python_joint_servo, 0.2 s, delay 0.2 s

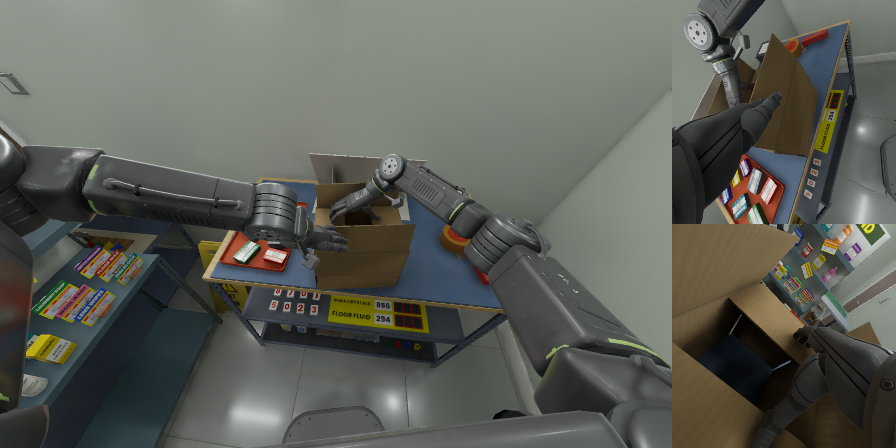R joints 66 25 -66 56 99 -72 -67, 603 -110 1054, 0 1 -100, 3 100 1, 81, tips 12 -31 88, 18 110 90, 3 111 91, -11 111 88, -26 106 69. L joints 107 29 -112 123 73 -53 53, 410 9 1140, -12 14 -98, -67 72 18, 25, tips 47 -88 62, 23 -121 81, 4 -129 86, -20 -128 72, -33 -101 74. Torso joints 894. Base. Head -5 47. Camera 131 -7 1564, 68 -6 -73, -9 -100 0
right.servo_j([1.160, 0.437, -1.155, 0.981, 1.729, -1.256, -1.173])
right.gripper.move(0.081)
right.move_thumb(0.012, -0.031, 0.088)
right.move_index(0.018, 0.110, 0.090)
right.move_middle(0.003, 0.111, 0.091)
right.move_ring(-0.011, 0.111, 0.088)
right.move_little(-0.026, 0.106, 0.069)
left.servo_j([1.867, 0.515, -1.959, 2.142, 1.271, -0.928, 0.923])
left.gripper.move(0.025)
left.move_thumb(0.047, -0.088, 0.062)
left.move_index(0.023, -0.121, 0.081)
left.move_middle(0.004, -0.129, 0.086)
left.move_ring(-0.020, -0.128, 0.072)
left.move_little(-0.033, -0.101, 0.074)
torso.move(0.894)
base.move(0.000, 0.000, 0.000)
head.move(-0.091, 0.823)

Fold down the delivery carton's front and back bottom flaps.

right.servo_j([1.159, 0.430, -1.157, 0.969, 1.728, -1.256, -1.178])
right.move_thumb(0.013, -0.030, 0.090)
right.move_middle(0.004, 0.109, 0.092)
left.servo_j([1.792, 0.448, -1.978, 1.866, 1.393, -0.864, 0.681])
left.move_thumb(0.046, -0.088, 0.062)
left.move_ring(-0.013, -0.120, 0.084)
left.move_little(-0.034, -0.103, 0.071)
